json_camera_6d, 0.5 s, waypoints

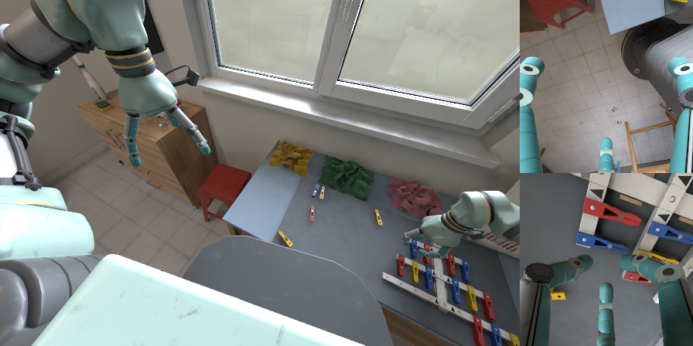R 535 243 595, -3 67 74, -65 55 -53, 36, tips 0 -26 147, 22 13 147, -22 13 147. L -199 -70 395, 0 65 76, 96 21 -18, 142, tips 0 82 147, 71 -41 147, -71 -41 147. Base. Camera 676, 0 -65 -76
{"right": {"position": [0.535, 0.243, 0.595], "rotation": [0.760, 0.496, -0.419, -0.649, 0.549, -0.527], "gripper": 0.036, "thumb": [0.000, -0.026, 0.147], "index": [0.022, 0.013, 0.147], "middle": [-0.022, 0.013, 0.147]}, "left": {"position": [-0.199, -0.070, 0.395], "rotation": [0.280, -0.733, 0.620, 0.960, 0.213, -0.182], "gripper": 0.142, "thumb": [0.000, 0.082, 0.147], "index": [0.071, -0.041, 0.147], "middle": [-0.071, -0.041, 0.147]}, "base": [0.000, 0.000, 0.000]}

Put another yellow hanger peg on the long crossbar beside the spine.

{"right": {"position": [0.480, 0.162, 0.679], "rotation": [-0.066, 0.763, -0.643, -0.997, -0.032, 0.064], "gripper": 0.036, "thumb": [0.000, -0.026, 0.147], "index": [0.022, 0.013, 0.147], "middle": [-0.023, 0.013, 0.147]}, "left": {"position": [-0.199, -0.070, 0.396], "rotation": [0.280, -0.732, 0.621, 0.960, 0.212, -0.182], "gripper": 0.142, "thumb": [0.000, 0.082, 0.147], "index": [0.071, -0.041, 0.147], "middle": [-0.071, -0.041, 0.147]}, "base": [0.000, 0.000, 0.000]}
